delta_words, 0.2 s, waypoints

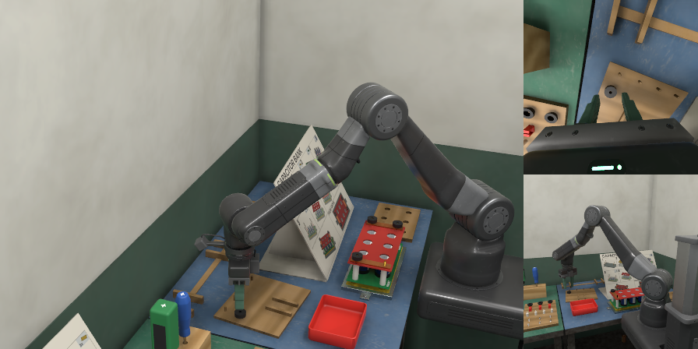R -37 923 1256, 0 100 0, -1 0 100, 40. Base. Camera 1766, 1 43 90, 100 -2 0

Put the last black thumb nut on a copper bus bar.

R left 1 down 8 tipaway 0 B500500500
